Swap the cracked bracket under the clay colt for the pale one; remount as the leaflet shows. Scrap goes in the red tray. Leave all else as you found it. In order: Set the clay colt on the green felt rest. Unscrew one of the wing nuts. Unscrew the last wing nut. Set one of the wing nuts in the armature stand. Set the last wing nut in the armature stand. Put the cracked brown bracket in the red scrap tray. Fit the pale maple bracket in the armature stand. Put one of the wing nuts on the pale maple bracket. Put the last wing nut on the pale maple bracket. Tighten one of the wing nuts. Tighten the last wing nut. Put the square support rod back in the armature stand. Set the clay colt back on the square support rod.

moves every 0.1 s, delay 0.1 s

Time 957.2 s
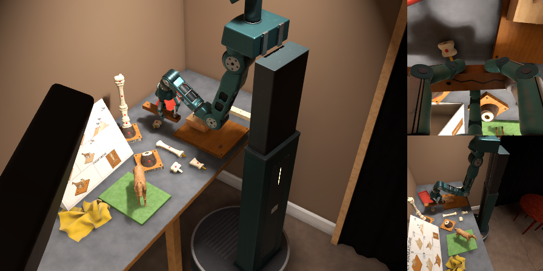C540 R454825693500600500550500413040t500475651i522513650m470517653e512799649

R500520500e500521500
R500520500e500521500
R500519500e499521500
R500515500e497521502
R500507500e497514502
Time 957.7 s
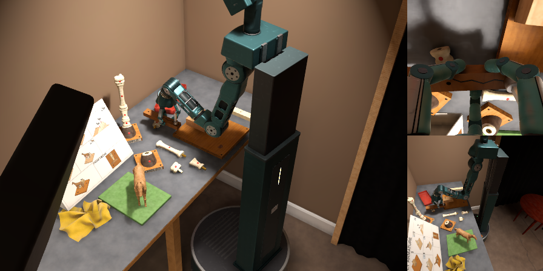C540 R454836693500600500550500413040t500475651i522513650m470517653e512810649

hold
hold
hold
hold
R499499518499512500500
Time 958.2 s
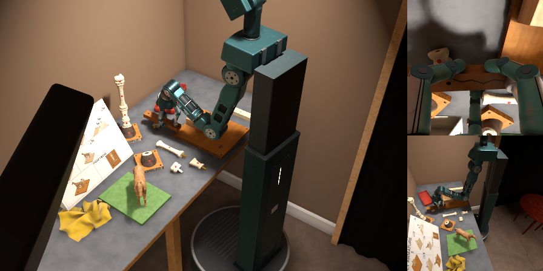C540 R454837693500600500550500413040t500475651i522513650m470517653e512814650

R498497536499525500500
R498495546499531499500
R498495546499531499500
R498495546500530499500
R498495545500530500500
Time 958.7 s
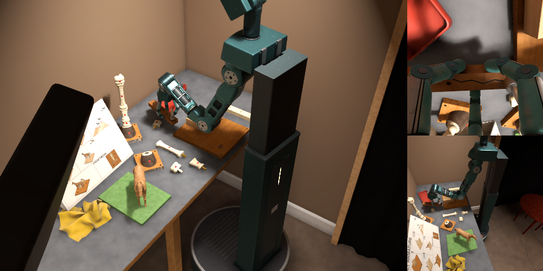C540 R453836710501600498513498401040t500475651i522513650m470517653e503809659

R498495545500530500500
R498494545500531499500
R497495545499531499500
R497497544499530500500
R498505539500526500500
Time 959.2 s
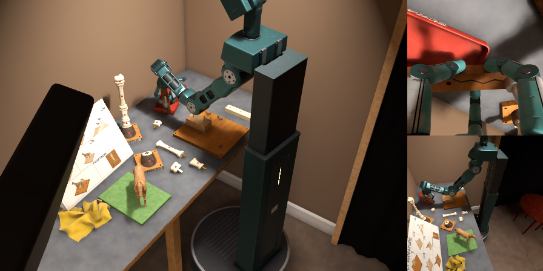C540 R452834733500600496459497409040t500475651i522513650m470517653e491795676

R499513531500521499500
R500511517500512500500
R500504506
hold
hold
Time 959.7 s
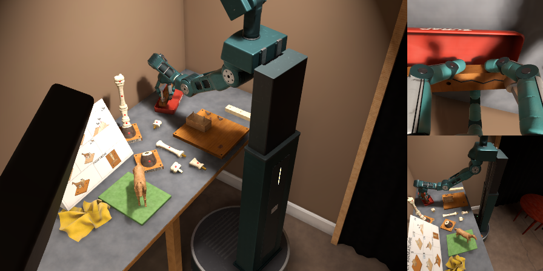C540 R451838747499600495434496425040t500475651i522513650m470517653e485782688

hold
hold
R506502506500502502500
R512505511501504504500
R512511511500504504500
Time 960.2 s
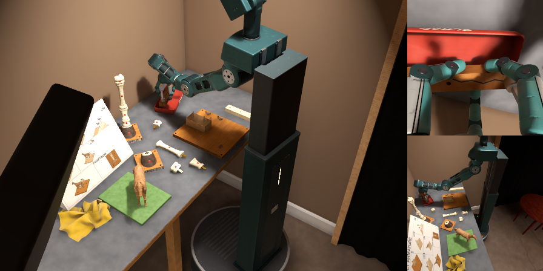C540 R451838747498600496433496426040t500475651i522513650m470517653e486782688

R508516506500502503500
R504518503
R501518500
R499513500
R500509500
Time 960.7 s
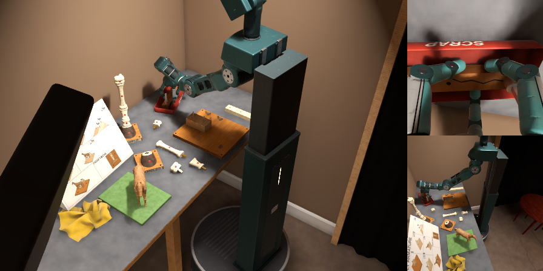C540 R455846751494600496431493428040t500475651i522513650m470517653e489784689

R500504500
hold
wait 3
Rt500504498i495497499m515491495
Rt500498500i502501501m508495497
Rt500490501i509505502m500500499
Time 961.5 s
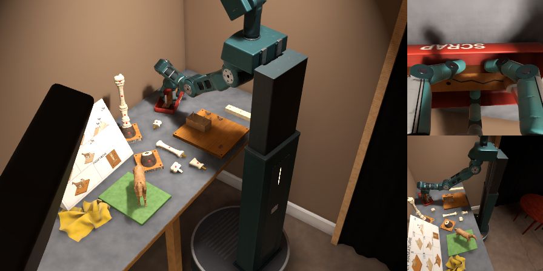C540 R455848751494600497431493428040t500474651i522513650m470517653e489784690

Rt500488501i511506502m498501499
Rt500488501i511506502m497501499
Rt500491501
R500501500i502501500
hold
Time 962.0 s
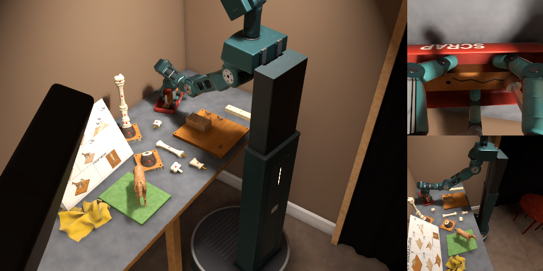C540 R455848750494600497431493428061t500461652i534519653m467519652e489784689

R500492500
R500477500
R500464501t500501500
R500460500t500503499
R500459500
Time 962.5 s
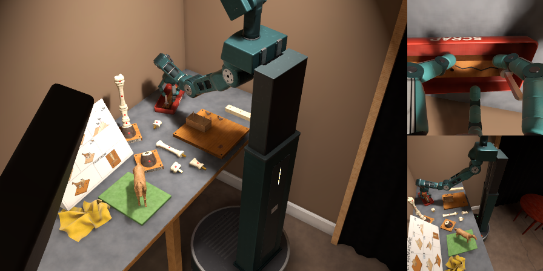C540 R455838751494600497431493428062t500459653i533519652m467519652e489784689

R500460500t500502500
R500469500
R500484500
hold
hold
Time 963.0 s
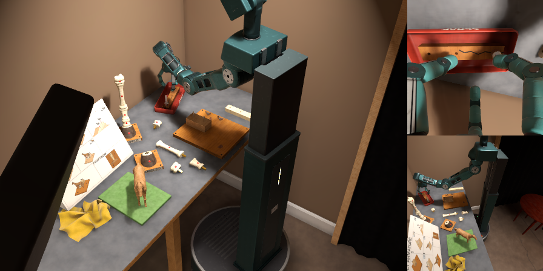C540 R455823750494600497431493428060t500462653i533519652m467519652e488781691

hold
R500499500
R500494500e500493500
R500487500e500486500
R500480500e500479500
R500475500e500477501
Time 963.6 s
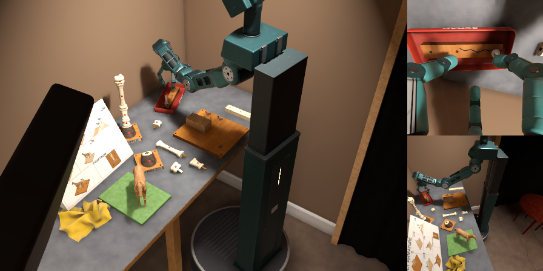C540 R455820750494600496431493428060t500462653i533519652m467519652e488778691

R500471500e499476501
R500474500e499477501
R500478500e500478500
R500480500e500478500
R500478500e500478500
